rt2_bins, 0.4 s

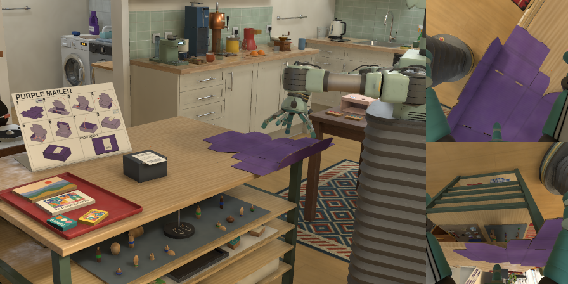R 593 -355 903, 19 30 -93, -59 79 13, 142, tips 0 -108 127, 95 55 129, -95 55 129. L 485 75 1010, 3 32 -95, 69 68 25, 142, tips 0 109 127, 94 -54 130, -95 -55 129. Base. Camera -52 1967 1587, 39 -87 -30, -91 -42 3

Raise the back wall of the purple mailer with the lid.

0 130 113 121 143 128 105 0 128 128 128 128 128 128 128 128 128 139 122 131 135 129 120 0 128 128 128 128 128 128 128 128 128 128 128 128
